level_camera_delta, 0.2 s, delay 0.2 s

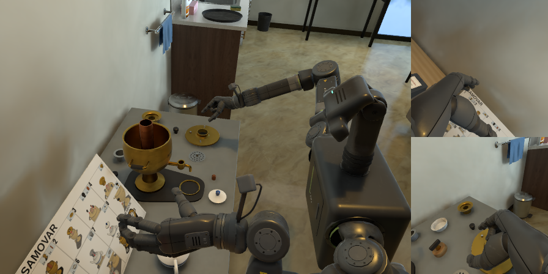R 54 750 1176, -66 69 -28, -39 0 92, 39, tips 15 10 125, 16 86 128, 6 43 73, -10 40 65, -21 39 59. L -76 456 384, -64 24 73, 76 1 66, 96, tips 15 12 123, 21 -106 124, 4 -106 125, -13 -107 122, -28 -104 102. Base. Camera 921, 4 60 80, 100 -6 0

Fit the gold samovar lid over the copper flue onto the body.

R533573569501500498494t500508500i499492498m500500501r500500501l500500502 L500500500500500500500 B500500500
